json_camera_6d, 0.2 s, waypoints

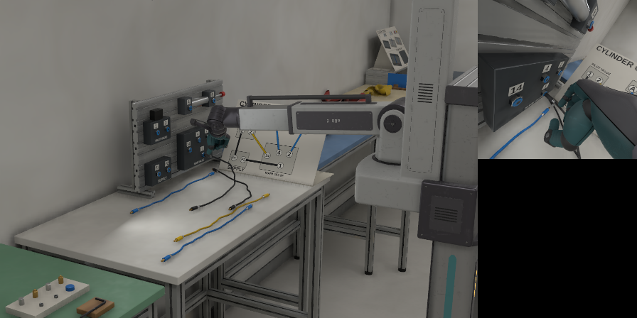R -107 -21 2672, -22 87 45, 22 -40 89, 11, tips 18 27 104, 17 69 105, 6 36 87, -9 31 79, -18 32 70. Base. Camera 809, 0 -96 -27
{"arm": {"position": [-0.107, -0.021, 2.672], "rotation": [-0.950, -0.297, 0.100, 0.219, -0.402, 0.889], "gripper": 0.011, "thumb": [0.018, 0.027, 0.104], "index": [0.017, 0.069, 0.105], "middle": [0.006, 0.036, 0.087], "ring": [-0.009, 0.031, 0.079], "little": [-0.018, 0.032, 0.070]}, "base": [0.000, 0.000, 0.000]}

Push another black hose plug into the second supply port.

{"arm": {"position": [-0.109, -0.001, 2.631], "rotation": [-0.964, -0.264, -0.042, 0.066, -0.388, 0.919], "gripper": 0.011, "thumb": [0.017, 0.026, 0.105], "index": [0.017, 0.068, 0.105], "middle": [0.006, 0.036, 0.086], "ring": [-0.009, 0.031, 0.078], "little": [-0.018, 0.033, 0.071]}, "base": [0.000, 0.000, 0.000]}
